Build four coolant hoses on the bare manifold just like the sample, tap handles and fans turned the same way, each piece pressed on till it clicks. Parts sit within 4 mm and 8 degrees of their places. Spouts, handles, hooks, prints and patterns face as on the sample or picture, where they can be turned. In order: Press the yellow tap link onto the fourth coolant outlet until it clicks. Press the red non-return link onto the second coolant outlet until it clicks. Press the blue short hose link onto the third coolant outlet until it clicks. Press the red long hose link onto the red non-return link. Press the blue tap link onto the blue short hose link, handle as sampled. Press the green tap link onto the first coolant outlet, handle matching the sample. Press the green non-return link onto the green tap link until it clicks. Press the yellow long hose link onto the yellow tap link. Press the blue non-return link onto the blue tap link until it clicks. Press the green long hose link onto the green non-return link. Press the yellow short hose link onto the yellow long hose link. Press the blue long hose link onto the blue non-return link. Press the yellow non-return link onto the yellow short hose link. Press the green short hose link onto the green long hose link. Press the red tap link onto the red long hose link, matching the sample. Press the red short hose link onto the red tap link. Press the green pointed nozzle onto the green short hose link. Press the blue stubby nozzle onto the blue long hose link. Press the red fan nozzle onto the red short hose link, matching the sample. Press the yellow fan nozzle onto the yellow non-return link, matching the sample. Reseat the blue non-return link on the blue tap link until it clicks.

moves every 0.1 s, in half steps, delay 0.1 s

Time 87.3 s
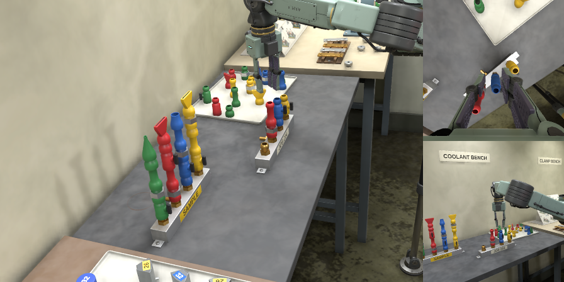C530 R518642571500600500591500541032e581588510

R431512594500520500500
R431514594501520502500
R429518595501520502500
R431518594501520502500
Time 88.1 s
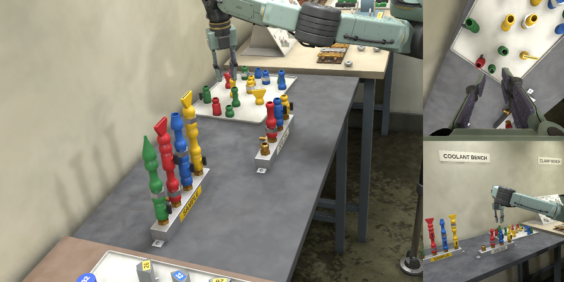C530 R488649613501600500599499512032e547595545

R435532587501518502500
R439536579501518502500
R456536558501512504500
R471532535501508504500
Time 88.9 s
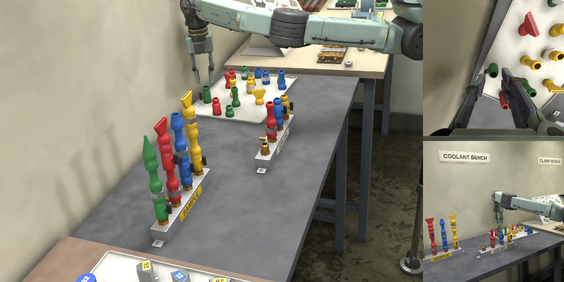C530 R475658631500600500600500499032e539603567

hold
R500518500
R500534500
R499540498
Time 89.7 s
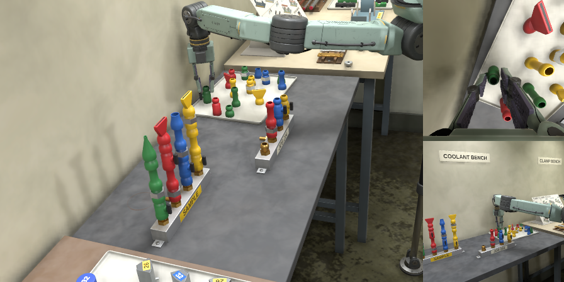C530 R475666630500600500600500499022e538607566

hold
R500490500
R501474498500498500500
R506448484500490500500
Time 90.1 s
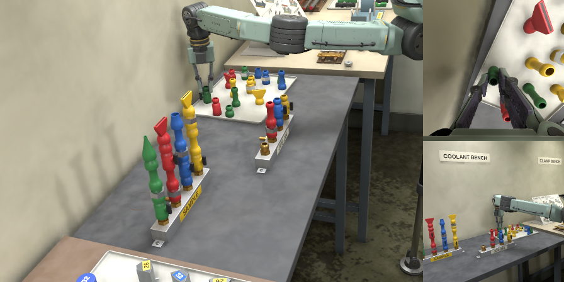C530 R475665630500600500600500499020e539605566

R511434466500478500500
R518436439500460500500
R523448421499446498500
R524462408499438498500
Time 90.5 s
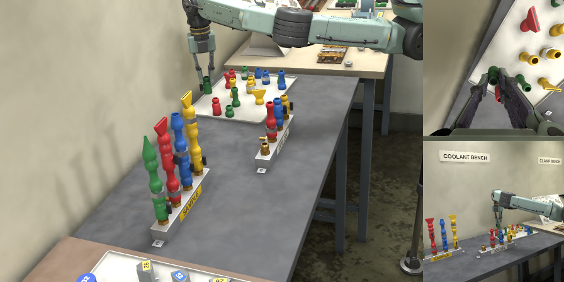C530 R478653621499600500598501520020e543598555

R525474406499436498500
R527480403499434498500
R526484401499434498500
R525488404499434498500
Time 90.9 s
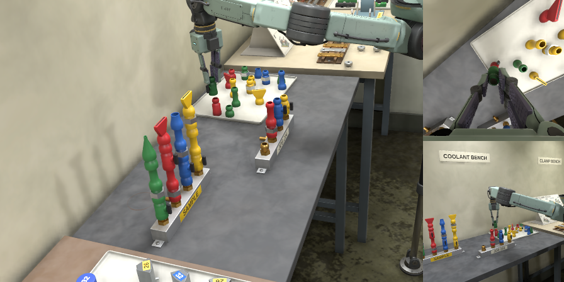C530 R483647601500600500578501562020e552592539

R525492404499434498500e546498429
R529492403500434500500e547502431
R529494404500434500500
R530496406499434498500
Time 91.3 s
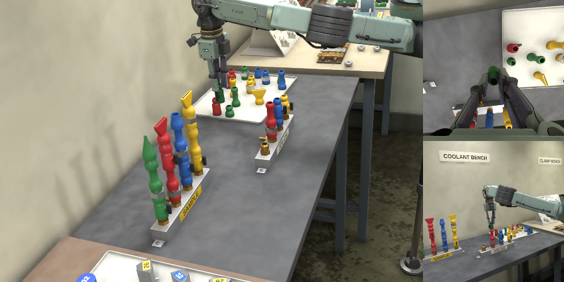C530 R489645581500600500541500591020e562591525

R531496404499434498500e555500443
R534498405499434498500e554516441
R535500405500434500500
R540502406500434500500
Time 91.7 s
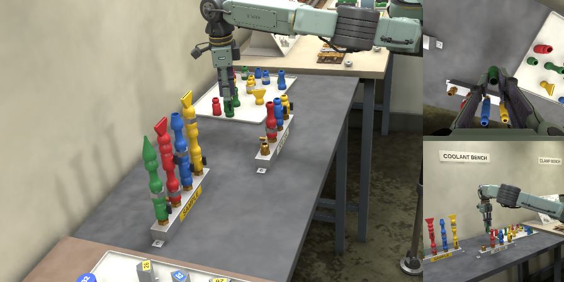C530 R495645561500600500494500600020e574592513

R543502409499434498500
R547506410499432498500
R548508414500434500500e567518456
R553510416500436500500e569526456
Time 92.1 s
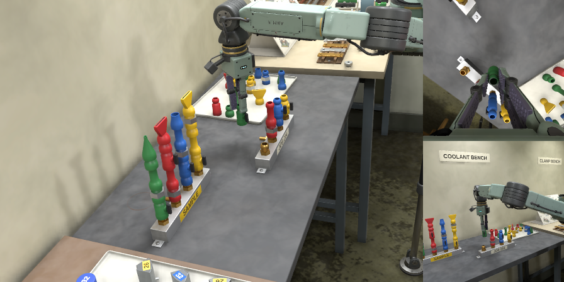C530 R505646542500600500448500586020e589591504

R552512425499442498500
R542514444499456498500
R530516467500472500500
R514510484500486500500
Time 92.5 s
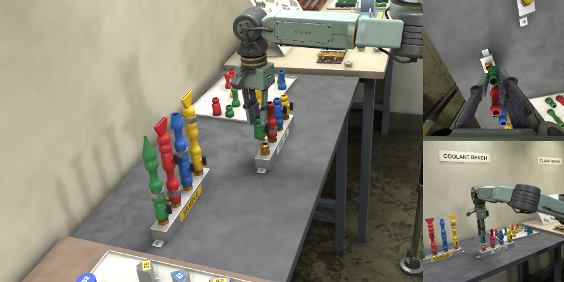C530 R514648528500600501421500561020e600593498

R505504495
hold
hold
R500500500
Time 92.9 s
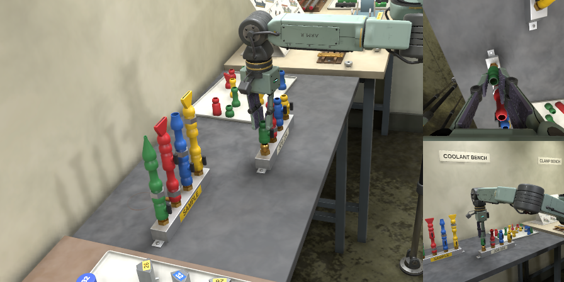C530 R515649527500600501419500558020e601593498

R500502500
R500506500
R501514502
R501520502498500501500
R500524500
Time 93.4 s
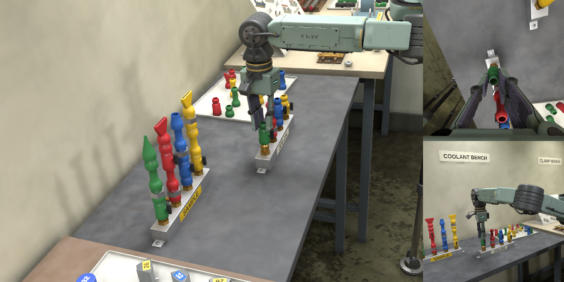C530 R516651527500600500419500558020e601594498

R500526500
R500526500
R500524500
R501532502
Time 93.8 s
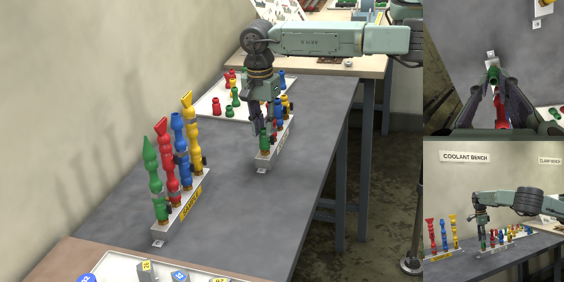C530 R515655527500600499419500558020e601595498

R500536500
R500538500
hold
hold
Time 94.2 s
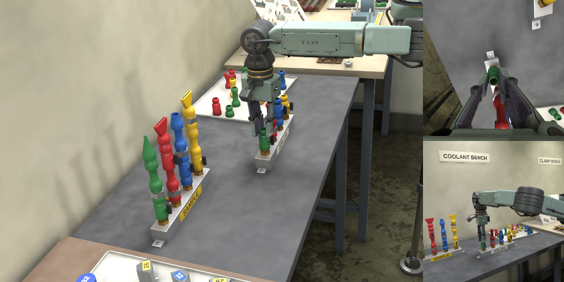C530 R515655527499600499419499558020e601595497

hold
R502522501
R502508501
R502502501
R502498501
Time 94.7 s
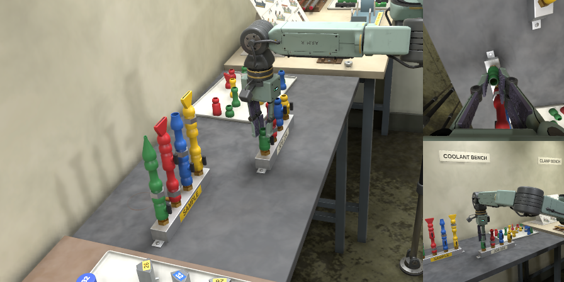C530 R515655527499600499419500558020e601595497

R502496501
hold
hold
R502496501501500498512
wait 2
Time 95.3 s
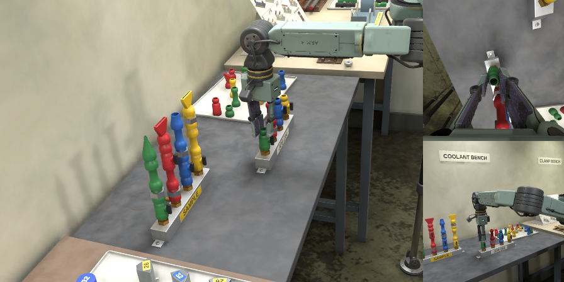C530 R516654527500600500419500558028e601595498

hold
hold
hold
R500488500
R499472502
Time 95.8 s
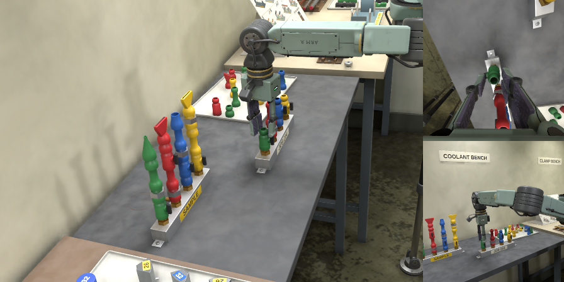C530 R516654527500600500419500558032e601594498

R494450514500502500500
R488434532500504500500
R481436559500508500500
R478448585500512500500
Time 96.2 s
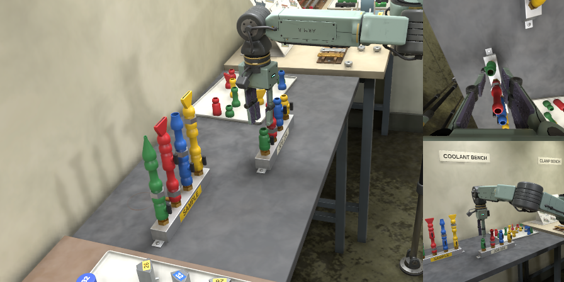C530 R514643532500600500420500560032e597589501

R477464604500516500500e441484533
R479478608500516500500e431512528
R482488611500516500500e429518528
R485494610500514500500e434504537
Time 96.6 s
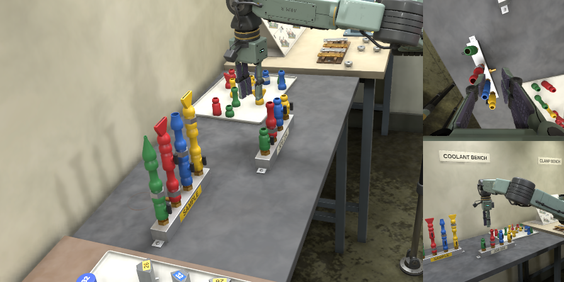C530 R509636553500600500427500568032e584589508

R490498613500516500500e440494544
R491500617502516499500
R494504612502516499500
R497506613500516500500
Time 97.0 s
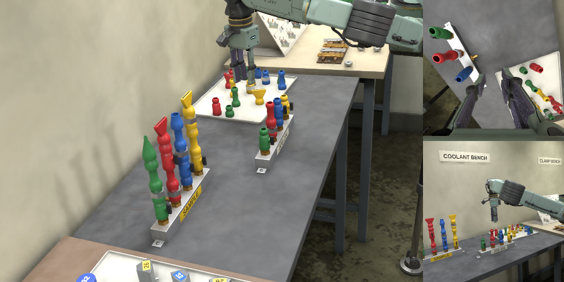C530 R507636577500600500435501576032e571587518

R499508615500516500500
R499510613502514501500
R501512612502516501500
R503514613500516500500
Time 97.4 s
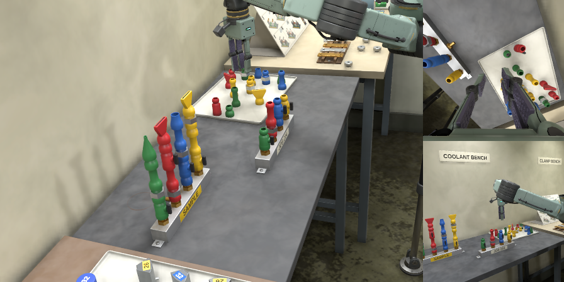C530 R507638601500600500444500583032e560586531

R504516611500516500500
R505516613502516501500
R504520611502516501500e455516577
R505522613500516500500e456518585
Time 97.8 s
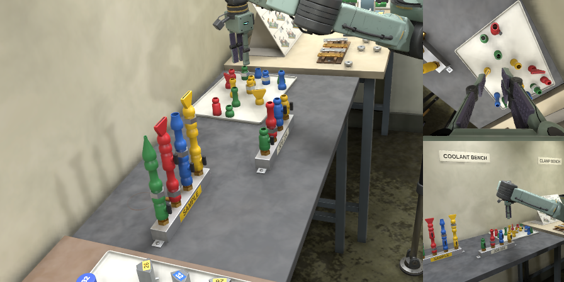C530 R508641624500600500454500589032e550588548

R506524609500514500500
R507526612501516502500
R506530610502516501500
R503534607502514499500
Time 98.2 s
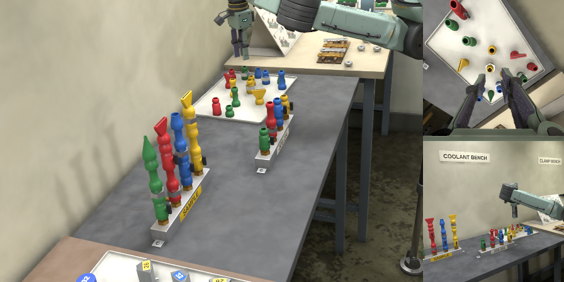C530 R509646648500600499465501593032e543591567

R504540601502514499500
R503544591501514502500
R501542562
R500534535501504502500
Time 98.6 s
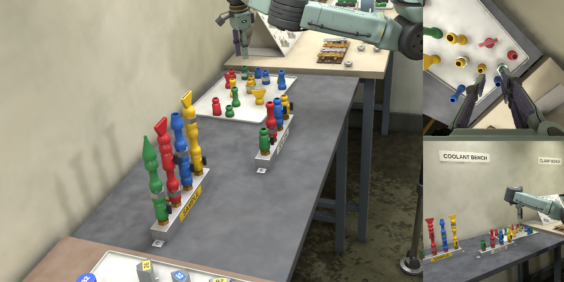C530 R510654668501600499474501597032e540597584

R498520515
hold
hold
R499500498
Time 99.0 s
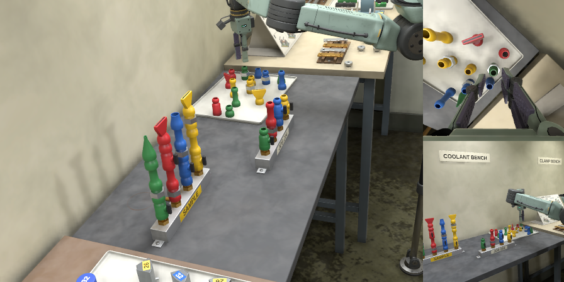C530 R510658671500600499475501597032e539598586

hold
hold
R500514500502500499500
R500528500
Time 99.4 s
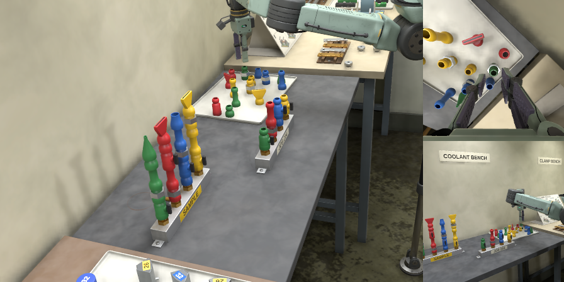C530 R510659671500600500475500597032e539598585

R500540500
R500544500
R500534500
R500522500500500500468
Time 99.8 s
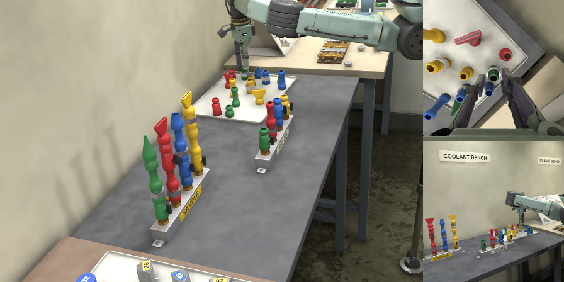C530 R510667671500600500475500597032e538602585

R499512498
R500506500
R500502500
hold
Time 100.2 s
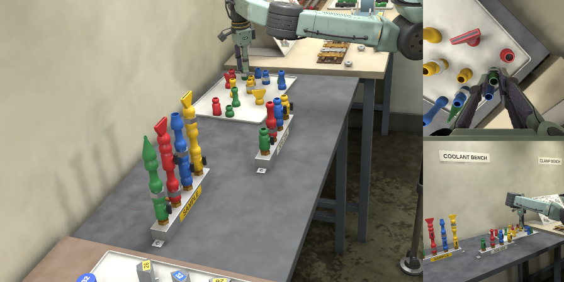C530 R510669671500600500475500597021e538603585

hold
hold
hold
R499490498
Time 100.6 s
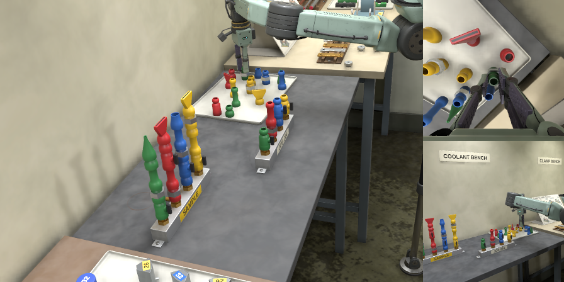C530 R510669671500600500475500597020e538603585

R500476492
R501454473500502500500
R501440452
R498438428
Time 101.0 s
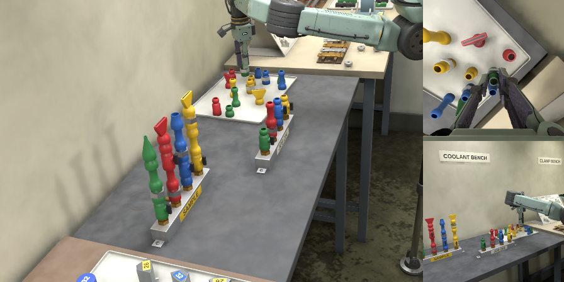C530 R510660666500600500476500597020e539598580

R496444412499502498500
R495456402499504498500
R494462398
R495468393499502498500e524490410
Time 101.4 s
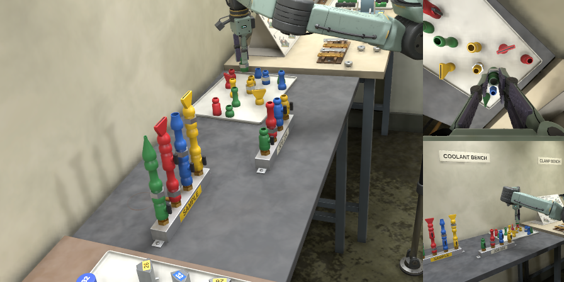C530 R509650646500600501477499597020e543592561

R495472393499504498500
R494476390
R495478393498502501500
R494480391498504501500
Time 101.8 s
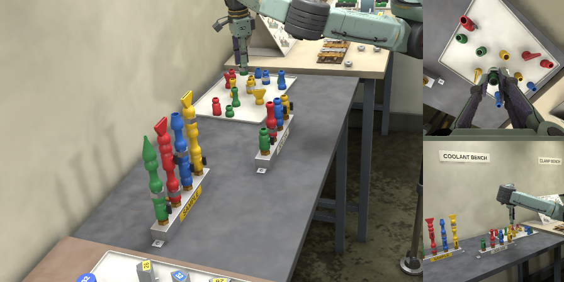C530 R508645623500600501479499598020e550591543

R496482389
R496486391499502498500
R498486390499502498500
R498486390499504498500
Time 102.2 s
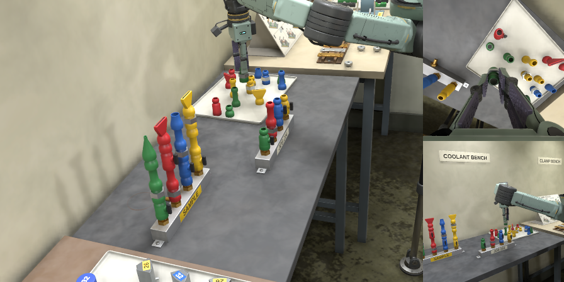C530 R507642600500600501481499598020e560591527

R498488390
R500490390498504501500e552514442
R503492391
R506492390498502501500
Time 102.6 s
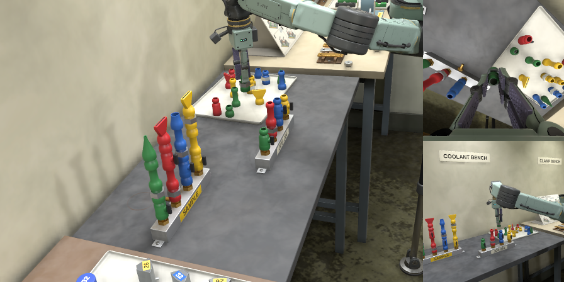C530 R507639578500600501484499599020e571593515

R508492388499502498500
R508494390500504500500
R511496391
R515498392498502501500
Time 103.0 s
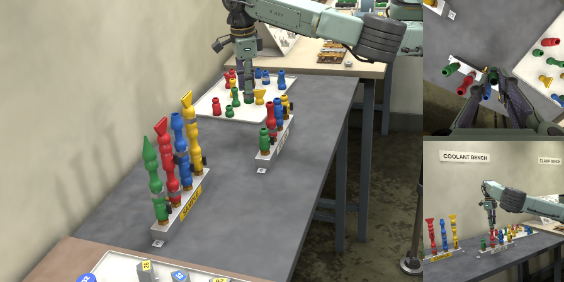C530 R509638554500600501486499599020e583595505

R520500395498504499500
R523504398
R523506404500502500500
R520510430500502500500
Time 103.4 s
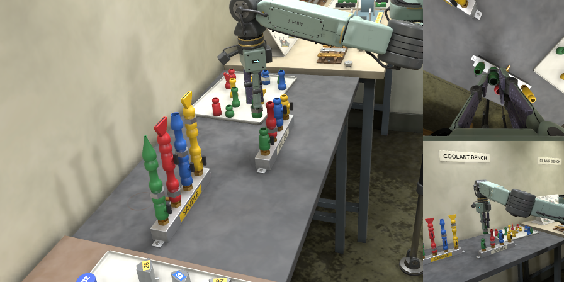C530 R513639533500600501488499599020e595598499

R515510456
R505508482
hold
hold
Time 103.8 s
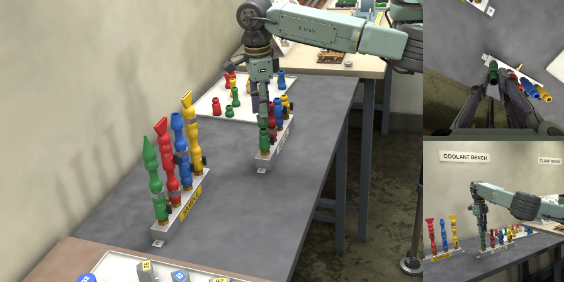C530 R515640527500600500489500599020e598599497

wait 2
R501508502
R501516502
R502522501
R502524499499500502500
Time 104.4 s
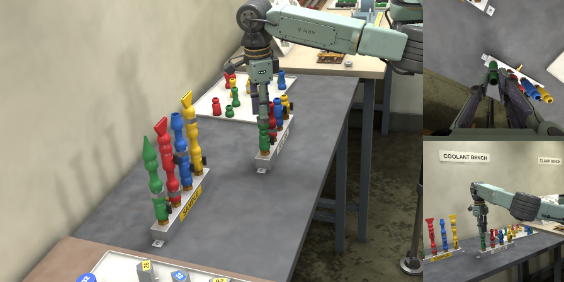C530 R515642527500600500489500599020e598600497

R500526500
R500526500
R500524500
R500532500
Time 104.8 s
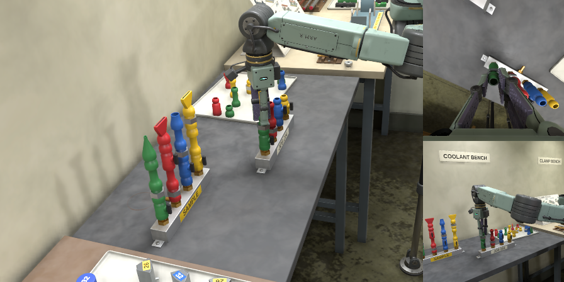C530 R515646527499600499488501599020e599602496

R501534502
R501536502
hold
R501536502
